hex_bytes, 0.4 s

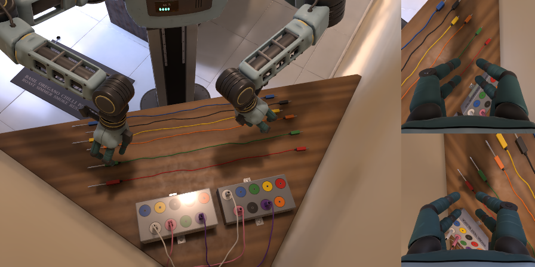R -202 742 279, -21 95 -23, 43 30 85, 26, tips 19 -21 131, 19 21 131, -19 22 131, -19 -21 131. L 205 737 383, 46 88 8, 73 -32 -60, 26, tips 19 21 131, 19 -20 131, -19 -21 131, -19 21 131. Base. Camera 906, 5 91 42, 100 -5 0

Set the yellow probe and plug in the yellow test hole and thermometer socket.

9E09478D080AA38530C458008008008008008008008008008008008009BD74D9A2727A38ACAC52800800800800800800800800800800800800800800800
